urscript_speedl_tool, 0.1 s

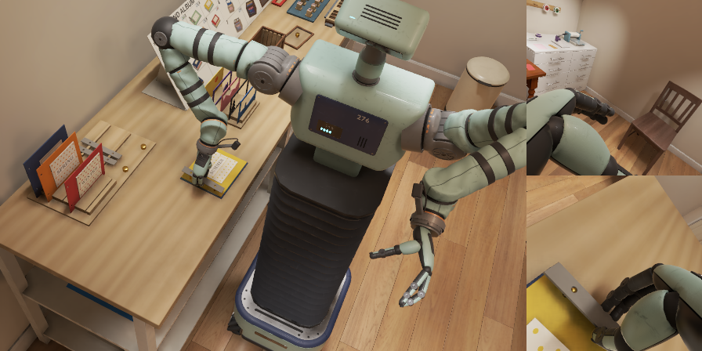R -45 1281 1039, 4 97 22, -45 22 -87, 16, tips 13 25 104, 20 53 105, 5 53 105. L 329 824 466, -81 44 -38, -46 -9 88, 81, tips 13 10 103, 18 -89 104, 3 -89 105. Base. Camera 1322, 9 76 64, 99 -11 0

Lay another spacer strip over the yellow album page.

speedl(in_tool([0.003, 0.013, 0.004, 0.03, -0.13, 0.00]), a=5) # right
rq_move(251) # right
set_thumb([0.000, 0.000, 0.000]) # right
set_index([0.000, 0.000, 0.000]) # right
set_middle([0.000, 0.000, 0.000]) # right
speedl(in_tool([0.000, 0.000, 0.000, 0.00, 0.00, 0.00]), a=5) # left
rq_move(0) # left
set_thumb([0.000, 0.000, 0.000]) # left
set_index([0.000, 0.000, 0.000]) # left
set_middle([0.000, 0.000, 0.000]) # left
set_base([0.000, 0.000, 0.00])
